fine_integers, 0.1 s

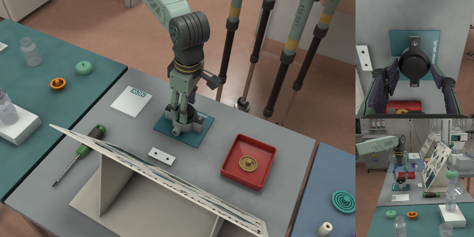R 670 157 74, 0 1 -100, -95 -33 0, 62. Camera 1087 562 734, -44 -46 -77, -74 68 2
66982,15726,7414,-25554,18205,63,6227

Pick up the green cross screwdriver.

67256,15494,9914,-25735,17830,-21,6223
